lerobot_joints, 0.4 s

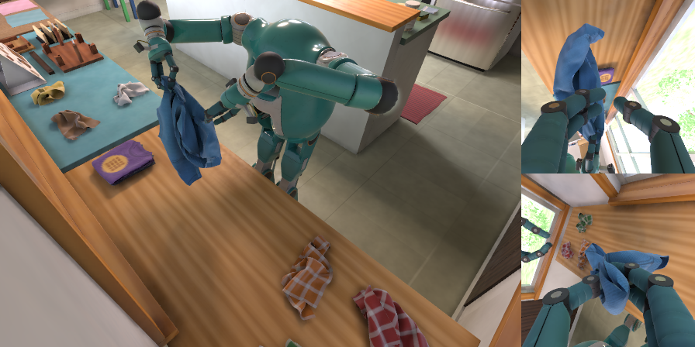R joints 84 54 -35 99 -82 76 -43, 500 -45 1218, 29 68 -68, 39 -73 -56, 0, tips 0 -5 142, 12 8 144, -12 7 144. L joints 99 82 -64 99 -60 65 43, 504 183 1222, 36 -57 -74, 92 12 36, 12, tips 0 16 145, 12 -11 146, -12 -15 146. Torso joints 486. Base. Camera 884 777 1761, -46 -49 -74, -72 69 0
{"right_j1.pos": 83.9, "right_j2.pos": 54.4, "right_j3.pos": -34.7, "right_j4.pos": 99.0, "right_j5.pos": -81.6, "right_j6.pos": 76.0, "right_j7.pos": -43.2, "right_grip.pos": 0, "right_thumb_x.pos": 0.0, "right_thumb_y.pos": -5.3, "right_thumb_z.pos": 141.7, "right_index_x.pos": 11.5, "right_index_y.pos": 8.5, "right_index_z.pos": 144.4, "right_middle_x.pos": -11.5, "right_middle_y.pos": 7.2, "right_middle_z.pos": 144.5, "left_j1.pos": 99.2, "left_j2.pos": 81.9, "left_j3.pos": -63.8, "left_j4.pos": 99.3, "left_j5.pos": -59.7, "left_j6.pos": 65.2, "left_j7.pos": 42.9, "left_grip.pos": 9, "left_thumb_x.pos": 0.0, "left_thumb_y.pos": 15.7, "left_thumb_z.pos": 145.3, "left_index_x.pos": 11.5, "left_index_y.pos": -11.3, "left_index_z.pos": 145.6, "left_middle_x.pos": -11.5, "left_middle_y.pos": -14.7, "left_middle_z.pos": 146.3, "t1.pos": 486.1, "forward.pos": 0.0, "left.pos": 0.0, "turn_left.pos": 0.0}

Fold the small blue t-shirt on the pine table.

{"right_j1.pos": 89.9, "right_j2.pos": 53.1, "right_j3.pos": -36.0, "right_j4.pos": 96.6, "right_j5.pos": -83.2, "right_j6.pos": 80.6, "right_j7.pos": -55.2, "right_grip.pos": 0, "right_thumb_x.pos": 0.0, "right_thumb_y.pos": 13.9, "right_thumb_z.pos": 129.6, "right_index_x.pos": 11.5, "right_index_y.pos": -9.0, "right_index_z.pos": 136.1, "right_middle_x.pos": -11.5, "right_middle_y.pos": -9.7, "right_middle_z.pos": 136.3, "left_j1.pos": 94.1, "left_j2.pos": 82.9, "left_j3.pos": -62.7, "left_j4.pos": 98.8, "left_j5.pos": -54.9, "left_j6.pos": 62.2, "left_j7.pos": 38.2, "left_grip.pos": 23, "left_thumb_x.pos": 0.0, "left_thumb_y.pos": 23.8, "left_thumb_z.pos": 145.4, "left_index_x.pos": 11.5, "left_index_y.pos": -22.8, "left_index_z.pos": 146.7, "left_middle_x.pos": -11.5, "left_middle_y.pos": -22.3, "left_middle_z.pos": 146.5, "t1.pos": 486.1, "forward.pos": 0.0, "left.pos": 0.0, "turn_left.pos": 0.0}
